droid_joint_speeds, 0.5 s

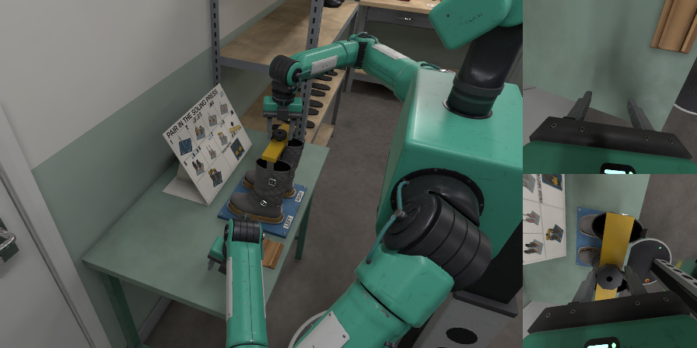R joints 82 57 -81 125 -92 94 137, 463 -241 302, 0 0 -100, -94 -35 0, 54. L joints 30 37 -60 119 -149 87 156, 477 135 76, 30 -8 -95, -95 -5 -30, 67. Torso joints 703. Base. Camera 198 667 906, 26 -73 -63, -93 -36 4

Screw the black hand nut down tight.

[0.01, 0.00, -0.01, -0.01, 0.01, 0.00, -1.95, 0.51, 0.00, 0.00, 0.00, 0.00, 0.00, 0.00, 0.00, 0.39, -0.001, 0.000, 0.000, 0.000]
